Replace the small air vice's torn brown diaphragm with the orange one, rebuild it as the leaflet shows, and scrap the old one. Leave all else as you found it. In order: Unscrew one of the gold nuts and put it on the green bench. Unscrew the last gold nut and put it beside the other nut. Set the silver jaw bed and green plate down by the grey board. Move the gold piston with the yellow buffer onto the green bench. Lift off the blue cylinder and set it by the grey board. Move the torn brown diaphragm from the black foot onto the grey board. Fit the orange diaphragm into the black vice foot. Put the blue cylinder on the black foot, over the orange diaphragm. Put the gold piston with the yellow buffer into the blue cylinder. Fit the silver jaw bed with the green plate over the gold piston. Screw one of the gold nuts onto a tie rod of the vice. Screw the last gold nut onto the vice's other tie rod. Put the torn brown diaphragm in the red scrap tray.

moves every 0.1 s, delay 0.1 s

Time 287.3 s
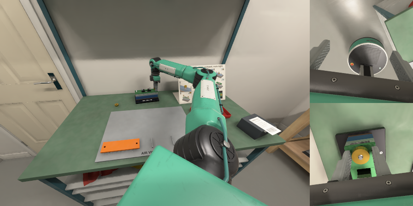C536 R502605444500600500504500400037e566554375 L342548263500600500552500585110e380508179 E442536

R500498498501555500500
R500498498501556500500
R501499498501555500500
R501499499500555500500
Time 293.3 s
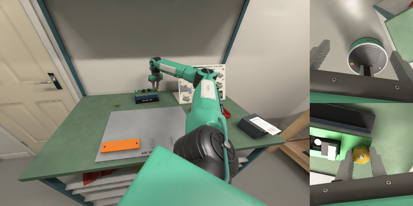C536 R502604443500600500582500557030e566554374 L342548263500600500552500585110e380508179 E442536

R500498499500501500500
R501499499500500500500
R501499499500512500500
R500498498500535500500
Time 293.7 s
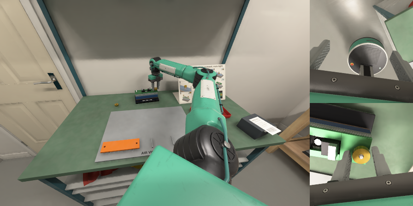C536 R502604444500600500587500550037e566554375 L342548263500600500552500585110e380508179 E442536

R500498498500550500500
R501499498501554500500
R501498499501555500500e497496501
R500498499500556500500
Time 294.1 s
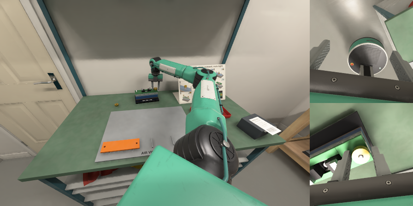C536 R503604443500600500597500474037e566554375 L342548263500600500552500585110e380508179 E442536

R500498499500556500500
R501499498500555500500
R501498498501555500500
R500498498501555500500
